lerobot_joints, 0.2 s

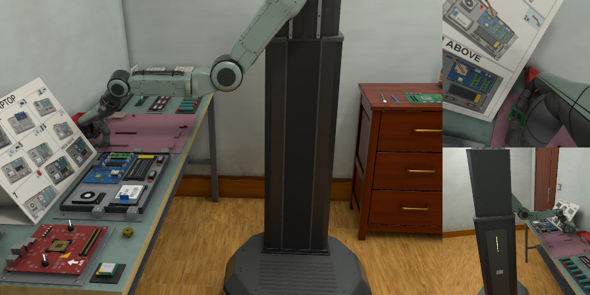R joints 87 31 61 -13 -57 22, 101 -709 -1, 1 0 -100, -27 -96 0, 10, tips 22 34 129, 24 76 130, 8 52 82, -13 49 73. Torso joints 671. Base. Camera 1442 -106 618, -90 -11 -41, -11 99 -4
{"j1.pos": 86.7, "j2.pos": 31.4, "j3.pos": 60.6, "j4.pos": -12.9, "j5.pos": -57.1, "j6.pos": 22.4, "grip.pos": 9, "thumb_x.pos": 22.1, "thumb_y.pos": 34.3, "thumb_z.pos": 129.1, "index_x.pos": 24.0, "index_y.pos": 75.9, "index_z.pos": 130.3, "middle_x.pos": 8.2, "middle_y.pos": 51.9, "middle_z.pos": 82.0, "ring_x.pos": -13.3, "ring_y.pos": 48.8, "ring_z.pos": 72.8, "t1.pos": 670.7, "forward.pos": 0.0, "left.pos": 0.0, "turn_left.pos": 0.0}

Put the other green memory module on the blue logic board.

{"j1.pos": 86.7, "j2.pos": 31.2, "j3.pos": 62.8, "j4.pos": -12.6, "j5.pos": -59.0, "j6.pos": 21.9, "grip.pos": 0, "thumb_x.pos": 22.1, "thumb_y.pos": 37.7, "thumb_z.pos": 127.6, "index_x.pos": 24.2, "index_y.pos": 72.7, "index_z.pos": 129.2, "middle_x.pos": 8.2, "middle_y.pos": 52.5, "middle_z.pos": 79.1, "ring_x.pos": -13.3, "ring_y.pos": 49.9, "ring_z.pos": 70.2, "t1.pos": 670.7, "forward.pos": -0.2, "left.pos": 0.0, "turn_left.pos": 0.0}
